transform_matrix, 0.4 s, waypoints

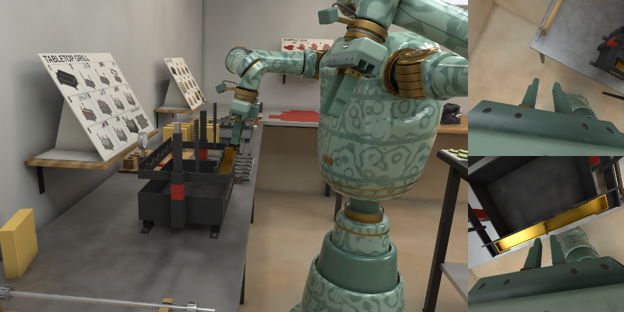R 447 -26 231, 17 -9 -98, -50 -86 -1, 18. L 396 430 389, 39 2 -92, -10 -99 -7, 28. Base. Camera 734 1038 484, -25 -93 -27, -97 25 3
right matrix: 0.847 -0.504 0.167 0.447 -0.496 -0.863 -0.090 -0.026 0.189 -0.006 -0.982 0.231; gripper: 0.018
left matrix: 0.917 -0.099 0.387 0.396 -0.117 -0.993 0.024 0.430 0.381 -0.067 -0.922 0.389; gripper: 0.028
base: 0.000 0.000 0.000

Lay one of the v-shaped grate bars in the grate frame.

right matrix: 0.848 -0.503 0.164 0.447 -0.495 -0.864 -0.093 -0.024 0.188 -0.003 -0.982 0.231
left matrix: 0.916 -0.105 0.386 0.396 -0.122 -0.992 0.021 0.432 0.381 -0.066 -0.922 0.389
base: 0.006 0.086 -0.170
